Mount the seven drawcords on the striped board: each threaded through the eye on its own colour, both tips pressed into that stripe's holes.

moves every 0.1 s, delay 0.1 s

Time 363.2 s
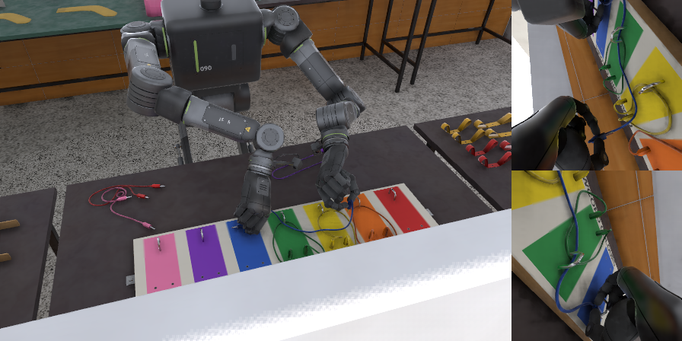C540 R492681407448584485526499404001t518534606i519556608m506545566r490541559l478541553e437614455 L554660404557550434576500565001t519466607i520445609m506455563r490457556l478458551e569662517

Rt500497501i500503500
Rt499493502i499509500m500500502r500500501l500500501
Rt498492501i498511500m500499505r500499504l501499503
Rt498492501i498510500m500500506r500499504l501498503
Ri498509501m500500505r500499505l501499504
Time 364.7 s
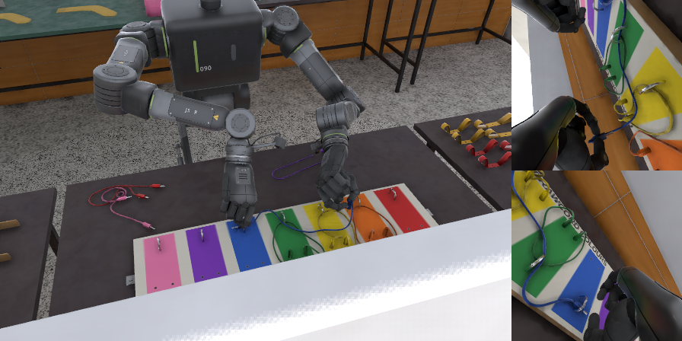C540 R488672406478597493527499404012t517528606i517566608m507544574r490540566l479539559e415611451 L554660403557550434576500565001t519466607i520445609m506455563r490457556l478458551e570662517

R489499499505500481500t500499500i500501500e463507501
R489499499505500481500
R490499498505500482500
R491503498504500485500
R493507499503500489500
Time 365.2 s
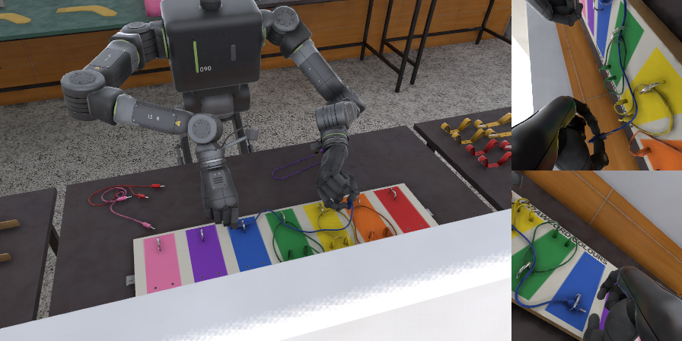C540 R485673405506600502527500404013t518527606i517567608m507544574r490540566l479539559e400614452 L553659404557550434576500565001t519466607i520445609m506455563r490457556l478458551e570662517

hold
R499502501
hold
hold
hold
hold
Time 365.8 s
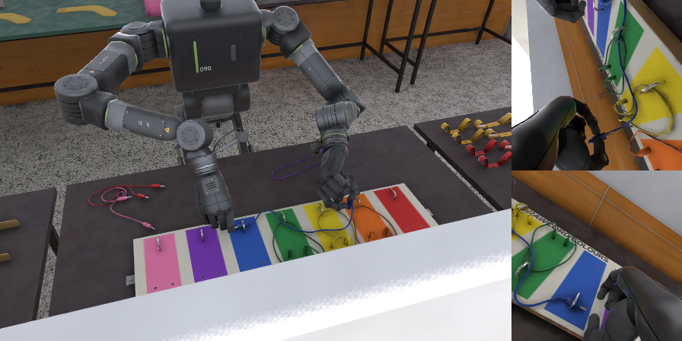C540 R483675405513599504527500404013t518527606i517567608m507544574r490540566l479539559e395618453 L553659403557550434576500565001t519466607i520445609m506455563r490457556l478458551e570662517

hold
R501498501
hold
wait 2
R503503502501501494500i500499500
R507507503503502488500t500503499i500497499m500500499r500500499l500500499
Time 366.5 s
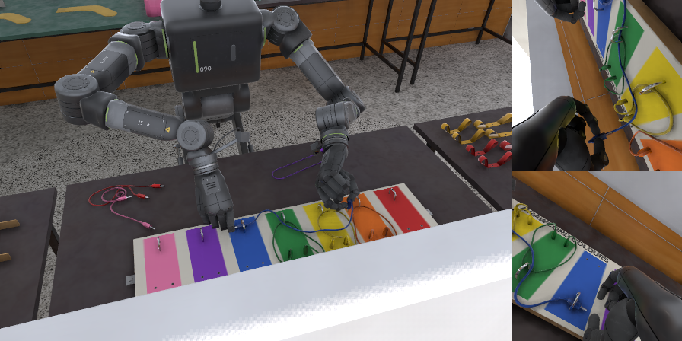C540 R484675405513599504527500404013t518527606i517567608m507544574r490540566l479539559e395618453 L553659404557550434576500565001t519466607i520445609m506455563r490457556l478458551e570662517

R509510503503503486500t500502500i500498500m499500500r500500499l501500500
R510509503503503487500i500498499
R509512503502502491500i500499500m500500501r500500501l500500501
R506513502501501495500i500498499r500500501e504508500 L500498501499500501500
R504508502t500503499i501496499m500500498r500500498l500501498e503503500
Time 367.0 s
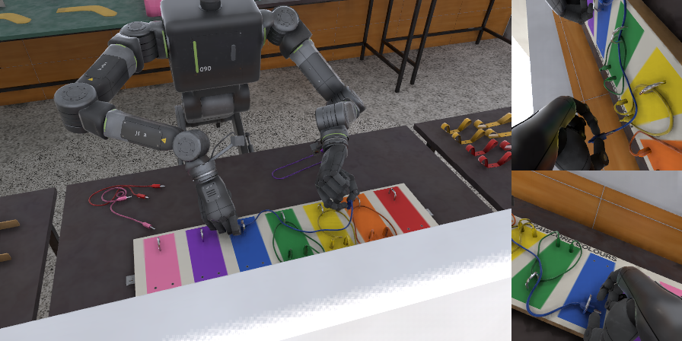C540 R489679406532594508523500403010t518529606i518565607m506544574r490540566l479539559e393625454 L553659403557550434576500565001t519466607i520445609m506455563r490457556l478458551e570662517

Rt500501500i500500501m500500501r500501500l501500500
Rt500499500i500501501m500500501r500500501
Rt500501501i500498501r500500501l500500501
Rt500504500i500495500
hold
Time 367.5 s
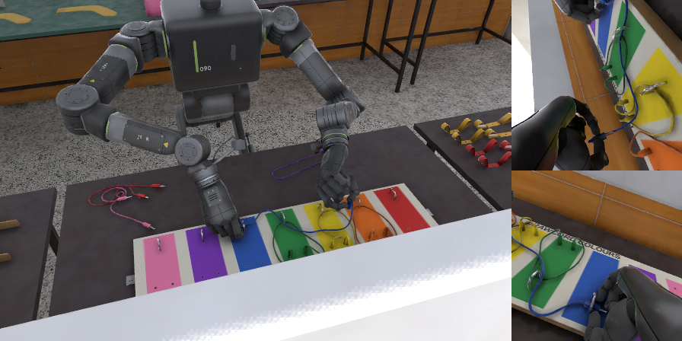C540 R490682407534594508522500403007t517531607i518563608m506543575r490540566l479539560e394625454 L553659403556550434576501565001t519466607i520445609m506455563r490457556l478458551e570662517

Rt500504500i501495500
Ri501495500
Ri501495500
Rt500498499i500499499
Rt500500498i500498498m500500499
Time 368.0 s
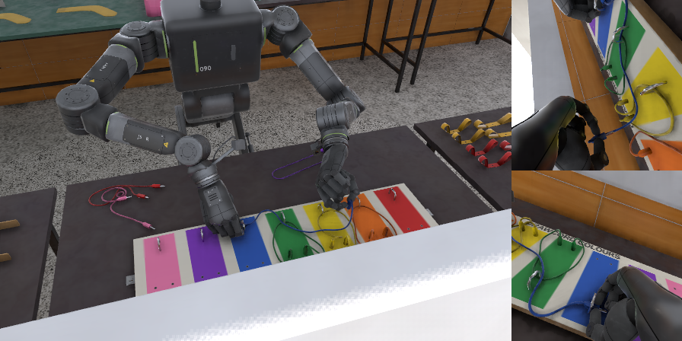C540 R490682407534594508522500403000t517535607i519556609m506543575r490540566l479539559e394625454 L553659403556550434576501565001t519466607i520445609m506455563r490457556l478458551e570662517

Rt501503497i501496497m500500497r500500497l500500497
Rt501505498i501495497l501500497
Rm500500497r500500497
Rt500504499i500495498m500500497r500500497l501501498
Rt500502499i500497499m500500497l500500498
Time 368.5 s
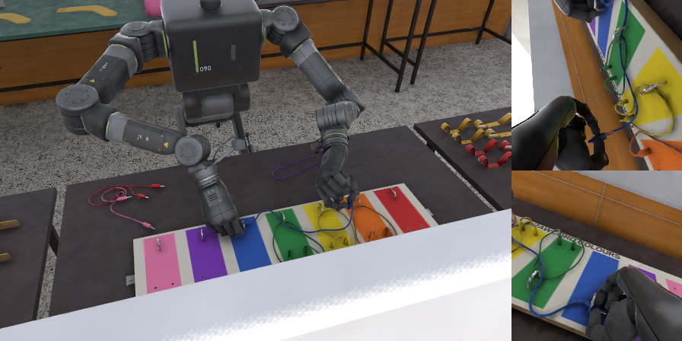C540 R490682407534594508522500403000t518534606i519556607m506544571r490540562l479540556e394625454 L553659403556550434576501565001t519466607i520445609m506455563r490457556l478458551e570662517

Rm500500497r500500497l500500498
Rm500500497r500501498l500501498
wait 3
R499499500
R498498500
R497498500
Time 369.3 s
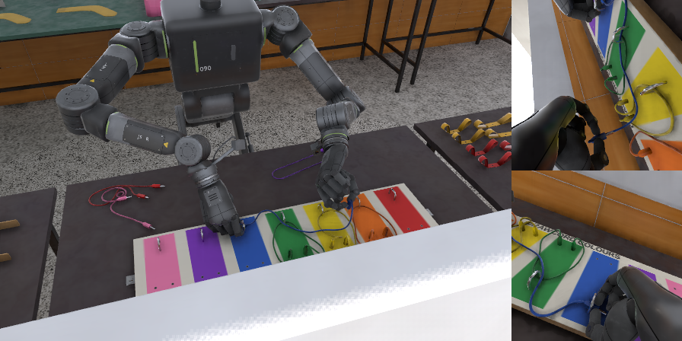C540 R490682407534594508523500403000t518534606i519555608m506544567r490541559l479541554e394625454 L553659403556550434576501565001t519466607i520445609m506455563r490457556l478458551e570662517

R497497500
R496497500
R494497499
R492498497500498501500
R491498494500494501500
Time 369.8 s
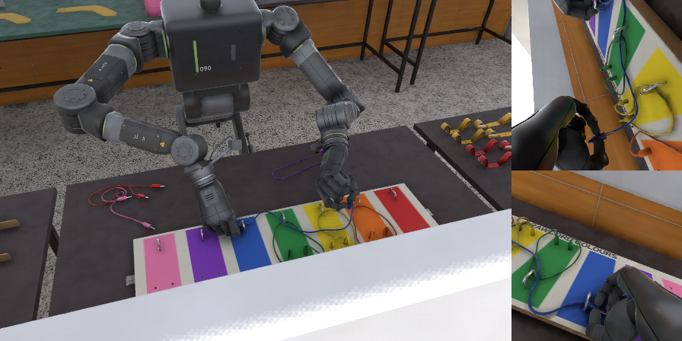C540 R487681406533594508523500403000t518534606i519555608m506544567r490541559l479541554e392625454 L553659403556550434576501565001t519466607i520445609m506455563r490457556l478458551e570662517

R492498489500490500500
R494497481500486500500
R497496476500486500500
R498495475500488499500
R498498477500493499500t499503498i501496498
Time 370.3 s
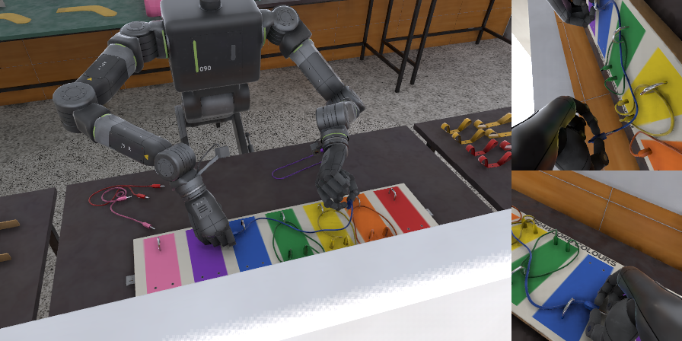C540 R485680396531594515543501410000t518534606i519555608m506544567r490541559l479541554e393624454 L553659403556550434576501565001t519466607i520445609m506455563r490457556l478458551e570662517

R495500478499500500500m500501499r499501499
R494503482499504501500t500504498i501495497m500501498r499501498l500500499
R493505487499504500500t500503499i501496498l500501498
R496505493500503500500t500502499i500498499r500500499l500500499
R498502498t500500499i500499500m500499501r501500501l500500501
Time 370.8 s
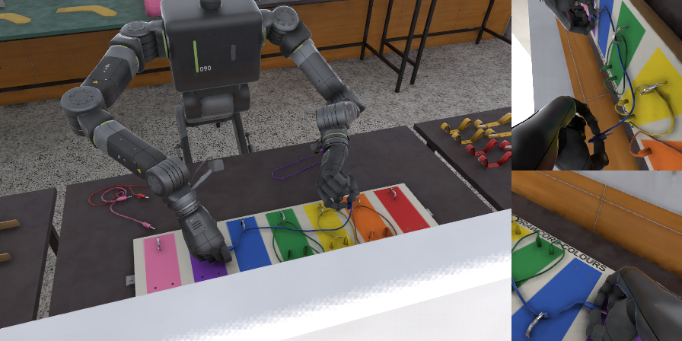C540 R483682388531594514541500409000t518534606i519555608m506545565r490542558l478541552e397626453 L553659403556550434576501565001t519466607i520445609m506455563r490457556l478458551e570662517

Rt500499500i500501500
R499501501t500498500i500502500
Rt500497501i500503500
Rt500496501i500504500
Rt500494501i499508500m500500503r499500502l500500502
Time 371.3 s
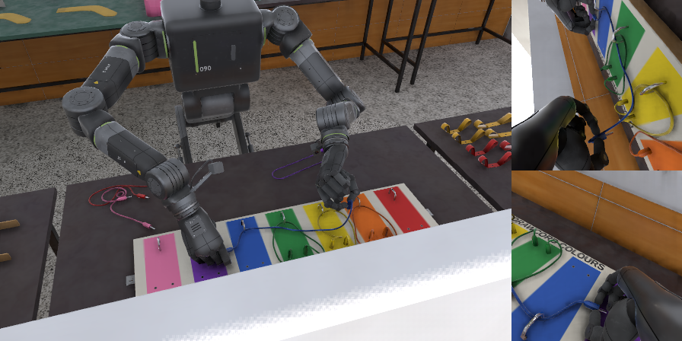C540 R482682387531594514540501408004t518532606i519557608m507544566r491542559l478541553e397627453 L553659403556550434576501565001t519466607i520445609m506455563r490457556l478458551e570662517

Rt499494501i498508500m500500506
Ri499505500m500500506l501498503
Rt499497500i499501500m500500505r500500502l501498503 L500499501
Ri500499500
Rr500500502l500499502
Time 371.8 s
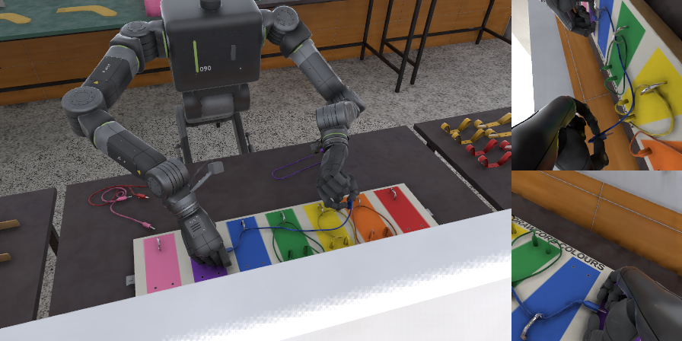C540 R482682387531594514540501408013t517526606i517565608m507543573r490542562l479539557e397626453 L553659403556550434576501565001t519466607i520445609m506455563r490457556l478458551e570662517

Rr500500502l500500502
Rt500502500m500500501r500499503
Ri500497499m499500500
R500497501t500503499m500500497r500499499l501501498e501496499
R500485501t500503499r500500497e500491499
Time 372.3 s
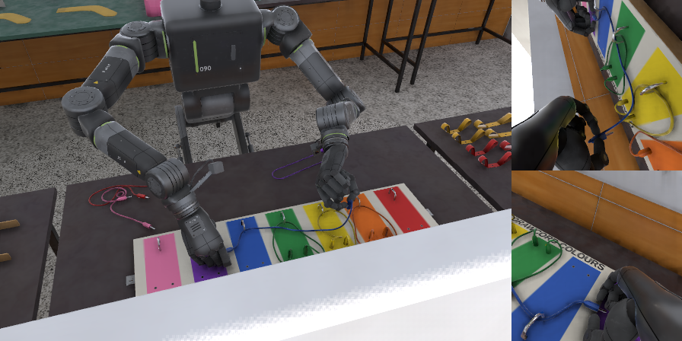C540 R482682388531594514540501408011t517528606i518563607m506543573r490541565l479539559e397626453 L553659403556550434576501565001t519466607i520445609m506455563r490457556l478458551e570663517

R499472500499499500500t500502500i500502500m500500501r500500501l500500501e498486499
R497464499497497501500r500500502l500500502
R494467498495495503500t500500501 L497499501
R491475496492491505500l500500501 L484499497
R489485494489488507500l500499500 L469500493
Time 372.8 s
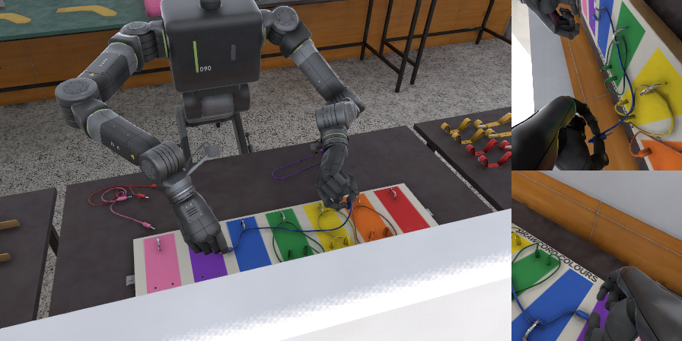C540 R480668386527596510546496411010t517530606i518565607m506543574r490541566l479540560e395619453 L551659403556550434576501565001t519466607i520445609m506455563r490457556l478458551e568663516

R487494493488487508500 L458500490501500499500
R487496493488487508500t500499500 L454499490
R487498494488487508500 L452499490
R488498494487487507500 L453500490
R489498494487487507500 L454500490
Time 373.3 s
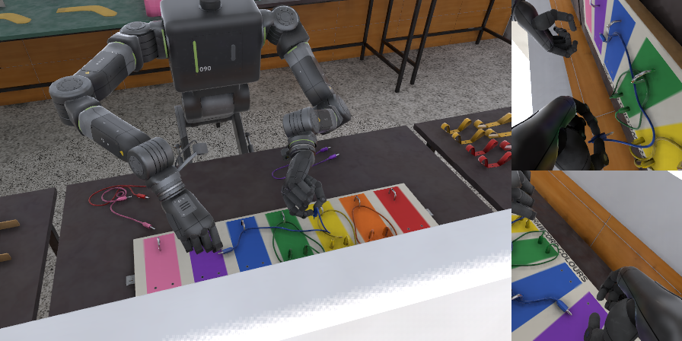C540 R473667381514599493566486426010t517529606i518565607m506543574r490541566l478539560e391619454 L529660397557550434576499565001t519466607i520445609m506455563r490457556l478458551e554664506

R489498494487487508500i499501500 L453500490
R489499494488487508500 L454501489
R489499495488487508500 L457502486
R489498495488487507500e494499502 L468507481
R490498495487487507500t500499500 L479512477
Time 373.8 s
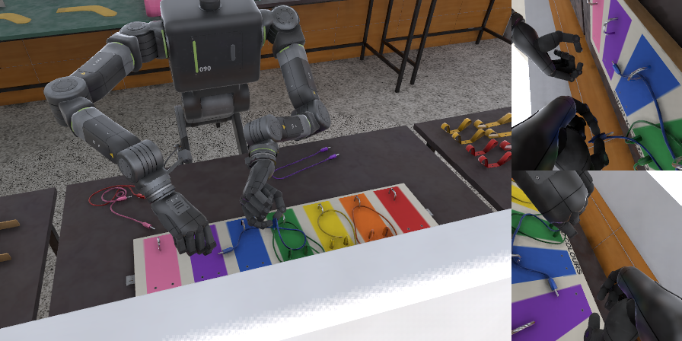C540 R468667378505597476582482445011t517529606i517566607m506543574r490541566l478539560e389620455 L509661390557550435576499565001t519466607i520445609m506455563r490457556l478458551e541663499

R489498494488487508500 L490516475e485486488
R490499495488487508500 L496518476e494482488
R490498495488487508500 L501520484e501486492
R489499495487487508500i500501500 L502521493e501495497
R488498495487487508500 L502514499
